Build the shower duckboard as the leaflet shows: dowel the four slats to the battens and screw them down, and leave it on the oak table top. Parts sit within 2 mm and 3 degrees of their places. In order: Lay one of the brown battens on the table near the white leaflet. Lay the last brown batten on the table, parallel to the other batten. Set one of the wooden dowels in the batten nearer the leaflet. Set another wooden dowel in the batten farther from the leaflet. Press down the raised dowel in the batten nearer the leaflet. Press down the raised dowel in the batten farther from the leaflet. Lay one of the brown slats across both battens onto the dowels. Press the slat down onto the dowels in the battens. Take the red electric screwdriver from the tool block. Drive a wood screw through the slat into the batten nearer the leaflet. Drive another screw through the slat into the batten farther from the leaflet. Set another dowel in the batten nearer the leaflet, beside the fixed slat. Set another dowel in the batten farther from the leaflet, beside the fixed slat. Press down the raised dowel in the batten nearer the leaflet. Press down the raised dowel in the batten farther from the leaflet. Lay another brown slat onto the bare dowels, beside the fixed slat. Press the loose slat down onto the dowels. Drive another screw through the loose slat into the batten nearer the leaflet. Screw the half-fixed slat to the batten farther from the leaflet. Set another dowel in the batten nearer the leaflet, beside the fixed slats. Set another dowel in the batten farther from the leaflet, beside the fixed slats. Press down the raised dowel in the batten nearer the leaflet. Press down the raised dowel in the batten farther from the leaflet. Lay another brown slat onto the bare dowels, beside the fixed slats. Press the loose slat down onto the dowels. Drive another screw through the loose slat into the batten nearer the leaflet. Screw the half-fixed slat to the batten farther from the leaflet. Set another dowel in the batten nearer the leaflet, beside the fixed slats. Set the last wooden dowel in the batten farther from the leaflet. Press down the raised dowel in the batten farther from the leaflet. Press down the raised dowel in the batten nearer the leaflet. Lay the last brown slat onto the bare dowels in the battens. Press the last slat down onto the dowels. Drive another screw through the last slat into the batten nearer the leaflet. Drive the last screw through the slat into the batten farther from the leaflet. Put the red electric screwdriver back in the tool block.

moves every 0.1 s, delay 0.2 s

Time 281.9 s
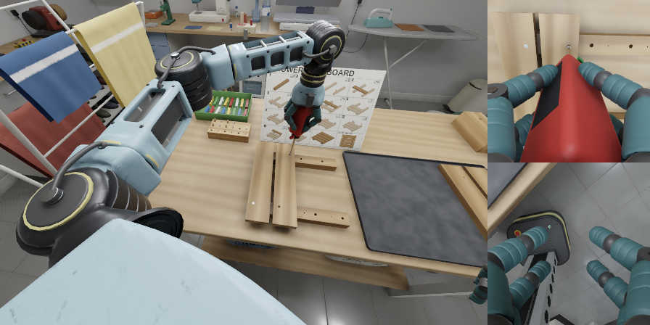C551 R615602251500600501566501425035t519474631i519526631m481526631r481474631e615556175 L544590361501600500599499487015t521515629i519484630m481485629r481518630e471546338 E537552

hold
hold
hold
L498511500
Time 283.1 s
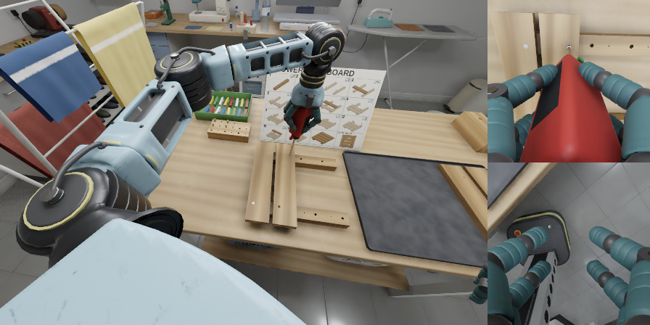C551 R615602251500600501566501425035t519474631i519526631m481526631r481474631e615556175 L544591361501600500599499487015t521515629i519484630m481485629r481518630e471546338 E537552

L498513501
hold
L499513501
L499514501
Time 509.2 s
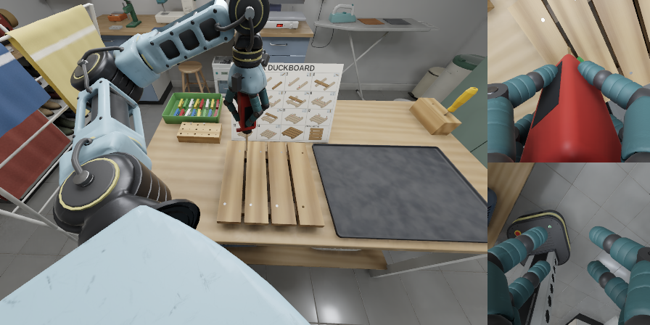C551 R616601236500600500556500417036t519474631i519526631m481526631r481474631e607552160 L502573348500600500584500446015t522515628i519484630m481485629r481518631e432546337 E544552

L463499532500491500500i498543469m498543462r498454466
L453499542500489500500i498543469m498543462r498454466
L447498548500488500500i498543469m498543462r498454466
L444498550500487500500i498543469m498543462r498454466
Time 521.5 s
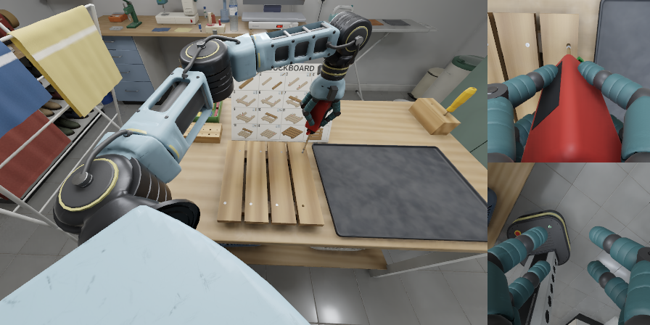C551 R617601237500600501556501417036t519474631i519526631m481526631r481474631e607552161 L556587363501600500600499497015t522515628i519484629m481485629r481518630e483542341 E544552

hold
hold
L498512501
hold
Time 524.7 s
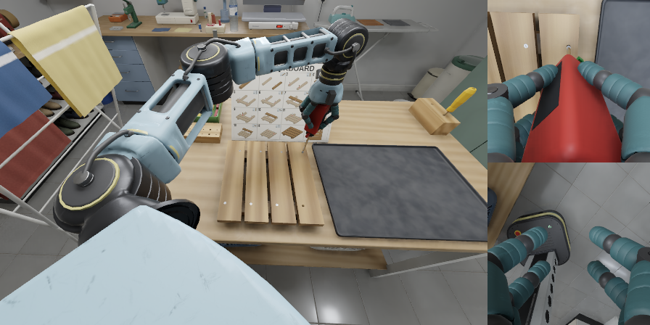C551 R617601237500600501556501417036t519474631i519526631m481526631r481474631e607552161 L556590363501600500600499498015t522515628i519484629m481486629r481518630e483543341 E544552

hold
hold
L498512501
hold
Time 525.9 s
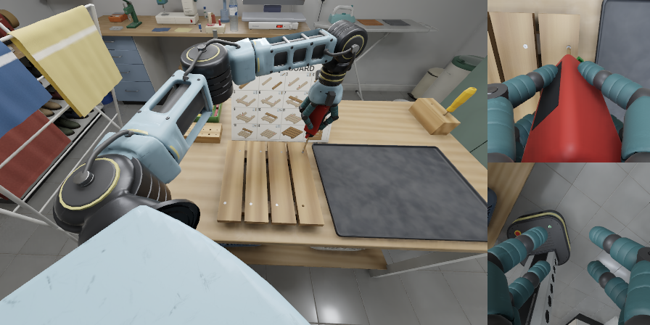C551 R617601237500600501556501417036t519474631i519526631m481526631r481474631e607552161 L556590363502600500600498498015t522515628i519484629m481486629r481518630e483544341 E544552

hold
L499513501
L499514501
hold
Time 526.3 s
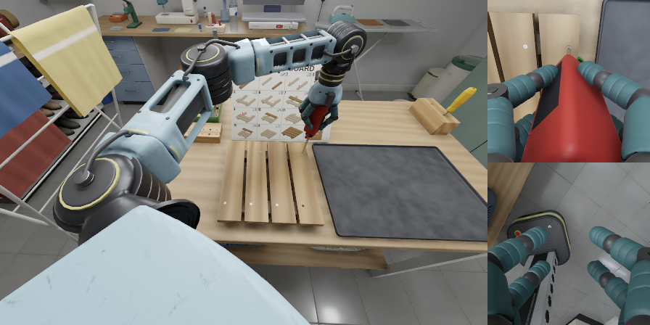C551 R617601237500600501556501417036t519474631i519526631m481526631r481474631e607552161 L556591363502600500600498498015t522515628i519484629m481486629r481518630e483544342 E544552

hold
L499514501
hold
L499514501
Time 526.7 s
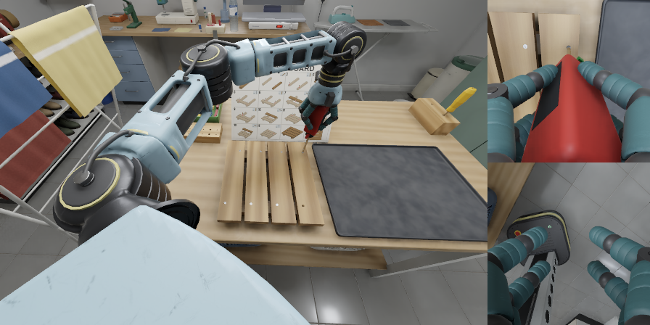C551 R617601237500600501556501417036t519474631i519526631m481526631r481474631e607552162 L556591363502600500600498498015t522515628i519484629m481486629r481518630e483544342 E544552

L499515502
hold
L499515501
L499515501
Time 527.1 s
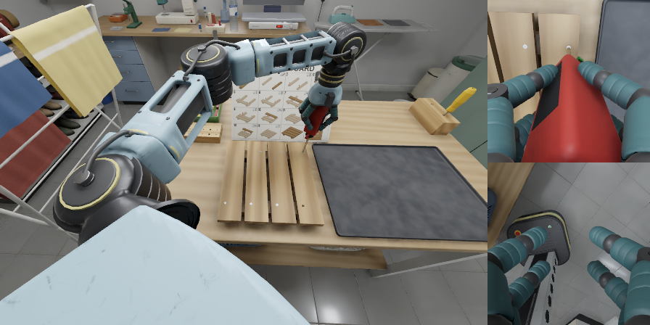C551 R617601237500600501556501417036t519474631i519526631m481526631r481474631e607552162 L556591363502600500600498499015t522515628i519484629m481486629r481518630e483544342 E544552

hold
L499515502
hold
hold
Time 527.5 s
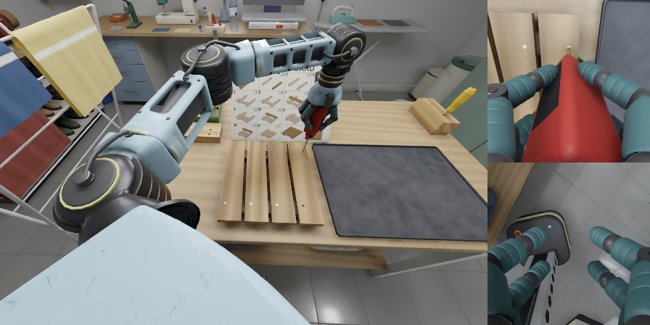C551 R617601237500600501556501417036t519474631i519526631m481526631r481474631e607552162 L556591363502600500600498499015t522515628i519484629m481486629r481518630e483544342 E544552

hold
L499505501
L498495501
L494483502
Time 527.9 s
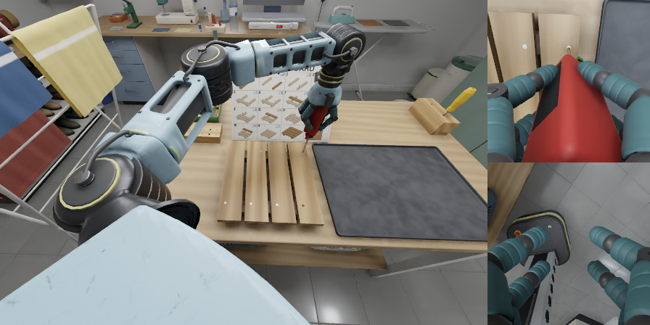C551 R617601237500600501556501417036t519474631i519526631m481526631r481474631e607552162 L556591363501600500600499499015t522515628i519484630m481486629r481519630e483544342 E544552

L485472504
L466465510
L449466517
L437469524
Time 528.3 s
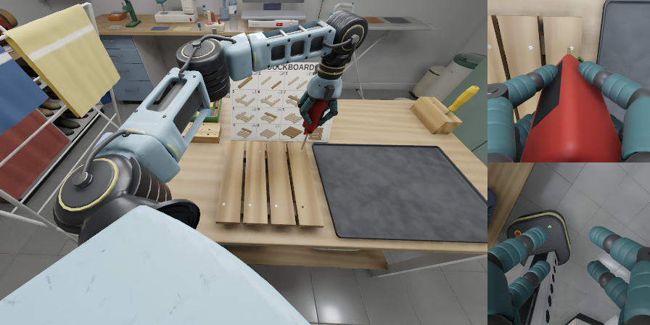C551 R616601236500600500556500417036t519474631i519526631m481526631r481474631e606552159 L551584363501600500600499497015t522515629i519484630m481485629r481518630e477541341 E544552

L432473529
L429478531e451496501
L428484531e452498498
L426490530
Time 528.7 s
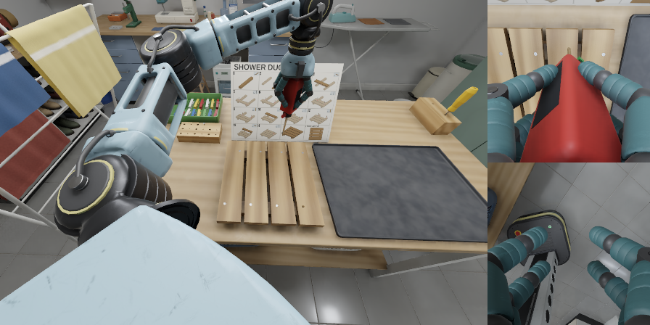C551 R616601236500600500556500417036t519474631i519526631m481526631r481474631e607552160 L532575372502600500600498497015t522515629i519484630m481485629r481518630e465539343 E544552

L426495529
L425498530
L426500531
L427505531
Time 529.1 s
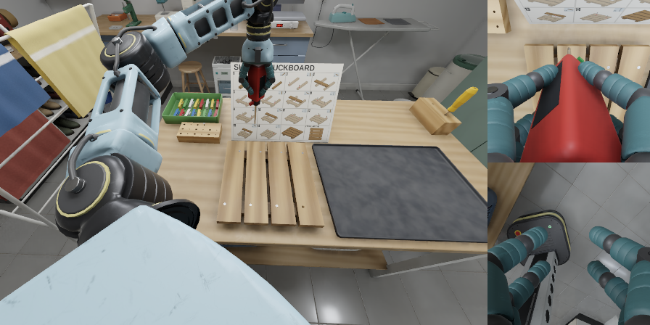C551 R616601236500600500556500417036t519474631i519526631m481526631r481474631e607552160 L504573384502600499600498497015t522515629i519484630m481485629r481518630e444541340 E544552

L428511530
L429519529
L431524527500499500500
L438524524
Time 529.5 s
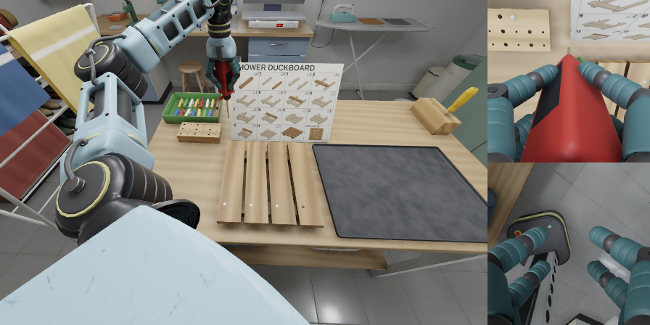C551 R616601236500600500556500417036t519474631i519526631m481526631r481474631e607552160 L482575393502600499600498497015t522515629i519484630m481485629r481518630e435543338 E544552

L448521521
L461516515500500501500
L473510510
L485505504
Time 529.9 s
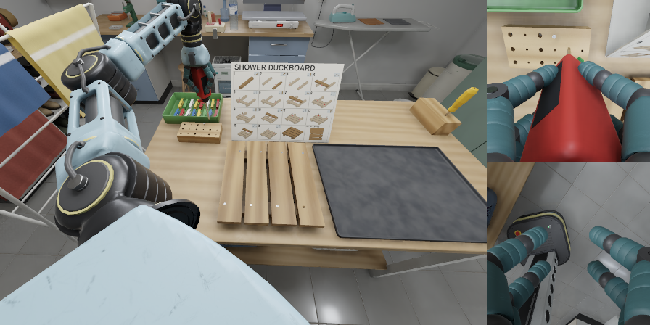C551 R617601236500600500556500417036t519474631i519526631m481526631r481474631e607552160 L461584402502600498600498497015t522515629i519484630m481485629r481518630e429546335 E544552

hold
L498499499
hold
hold
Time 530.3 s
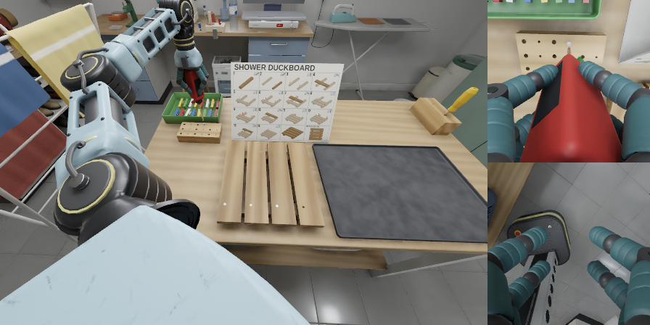C551 R617601236500600500556500417036t519474631i519526631m481526631r481474631e607552160 L456586404502600498600498497015t522515629i519484630m481485629r481518630e429547335 E544552

hold
hold
L501498497
L502497497
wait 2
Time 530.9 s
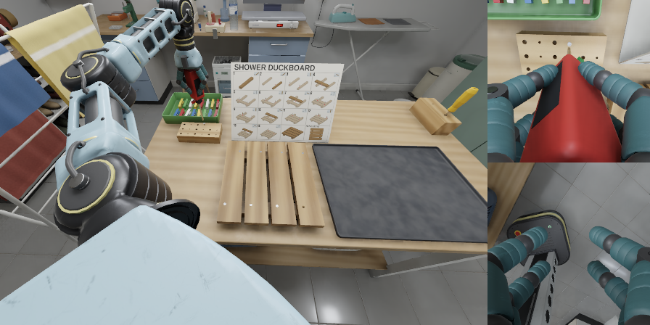C551 R617601236500600500556500417036t519474631i519526631m481526631r481474631e607552160 L456586404501600498600499497015t522515629i519484630m481485629r481518630e428547335 E544552

hold
hold
L500503499t496470482m500542467r500454465
L500507500501500500500
L500509500
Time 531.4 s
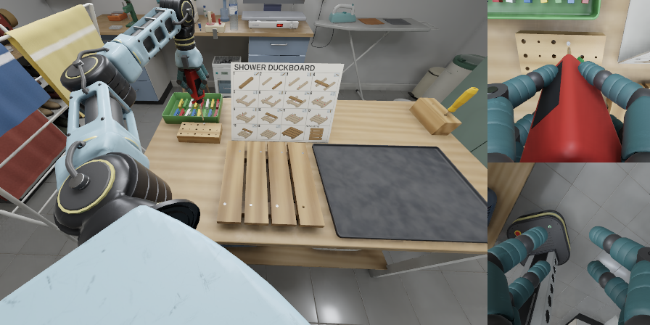C551 R617601236500600500556500417036t519474631i519526631m481526631r481474631e607552160 L456586404501600498600499497015t522515629i519484630m481485629r481518630e429547335 E544552

L500507499
L500506499
L500505498
L500505498
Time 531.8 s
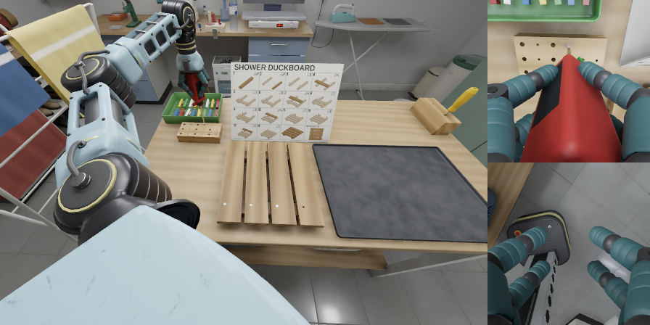C551 R617601236500600500556500417036t519474631i519526631m481526631r481474631e607552160 L456590405501600499600499497015t522515629i519484630m481485629r481518630e428548334 E544552

L500504498
L500504499
hold
hold
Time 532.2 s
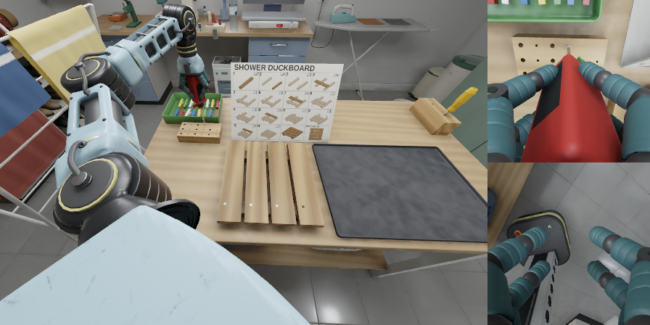C551 R617601236500600500556500417036t519474631i519526631m481526631r481474631e607552160 L456591405501600500600499497015t522515629i519484629m481485629r481518630e428548335 E544552

hold
hold
L499501499
L499496499
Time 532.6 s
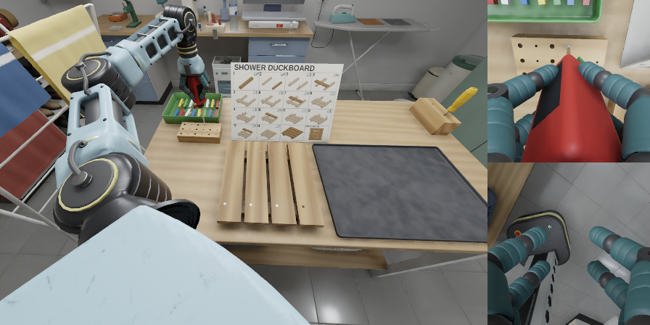C551 R617601236500600500556500417036t519474631i519526631m481526631r481474631e607552160 L457591405501600500600499497015t522515629i519484629m481485629r481518630e428548335 E544552

L499489499
L499482499i499544467m499543466r499454465
L500477498
L500476497
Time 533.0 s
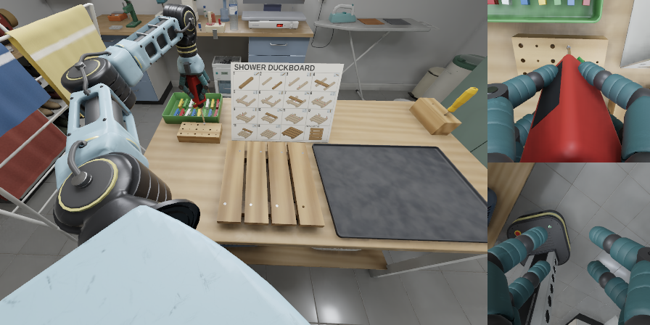C551 R617601236500600500556500417036t519474631i519526631m481526631r481474631e607552159 L456590405501600499600499497015t522515629i519484630m481485629r481518630e428548334 E544552

L500476497
L500479498
L500482499
hold
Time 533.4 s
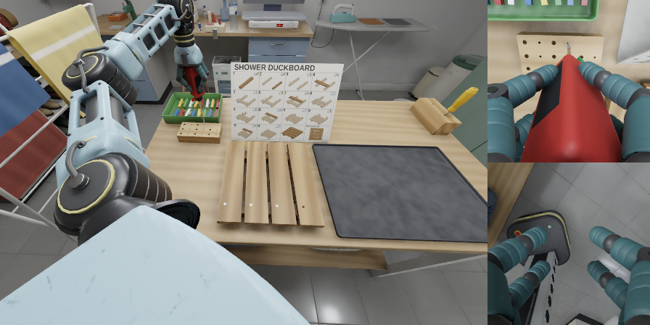C551 R617601236500600500556500417036t519474631i519526631m481526631r481474631e607552160 L456582405501600499600498497015t522515629i519484630m481485629r481518630e430546335 E544552

L500493498
hold
hold
L500498498
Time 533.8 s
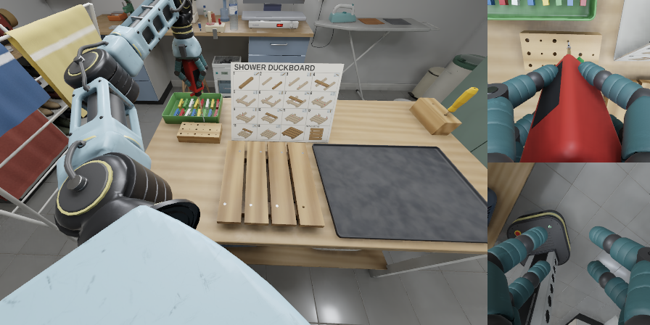C551 R617601236500600500556500417036t519474631i519526631m481526631r481474631e607552160 L456579405501600499600499497015t522515629i519484630m481485629r481518630e431545336 E544552

L502498496
L510496488
L519493476
L531489463
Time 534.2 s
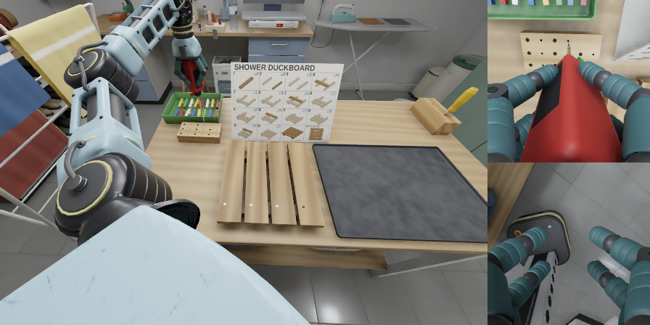C551 R617601236500600500556500417036t519474631i519526631m481526631r481474631e607552160 L457579404501600499600499497015t522515629i519484630m481485629r481518630e430546335 E544552

L540487453
L546486448e492499494
L548486445e497496498
L548488444499500500500e501495500
